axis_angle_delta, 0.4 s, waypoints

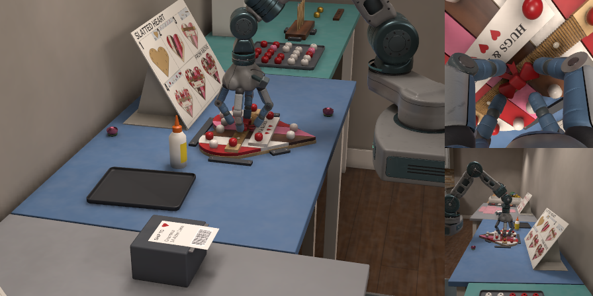R 524 -34 49, 0 0 -100, 100 3 0, 52, tips 0 -37 157, 40 0 158, 0 34 156, -41 0 157. Base. Camera 83 1707 783, 25 -88 -41, -96 -27 -1

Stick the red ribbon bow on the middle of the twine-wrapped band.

position: 0.0 0.1 -0.1; rotation: -0.01 0.13 -0.99 0.2; gripper: 8.1; thumb: 0.0 -1.3 0.0; index: 1.3 0.0 0.0; middle: 0.0 1.6 0.2; ring: -1.1 0.0 0.0
base: 0.0 0.0 0.0
